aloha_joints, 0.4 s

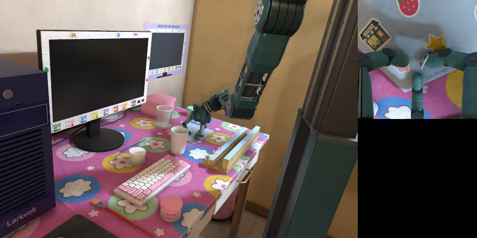R joints 77 20 66 50 -77 96, 287 -402 1, 19 0 -98, -98 1 -19, 27, tips 0 -22 137, 18 11 136, -19 11 137. Torso joints 688. Base. Camera 188 798 548, 14 -92 -36, -98 -19 11
[1.339, 0.357, 1.156, 0.880, -1.344, 1.682, 0.18, 0.000, -0.022, 0.137, 0.018, 0.011, 0.136, -0.019, 0.011, 0.137, 0.688, 0.000, 0.000, 0.000]

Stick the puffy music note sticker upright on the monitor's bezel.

[1.326, 0.355, 1.200, 0.861, -1.376, 1.743, 0.41, 0.000, -0.038, 0.144, 0.040, 0.023, 0.146, -0.035, 0.020, 0.146, 0.688, 0.000, 0.000, 0.000]
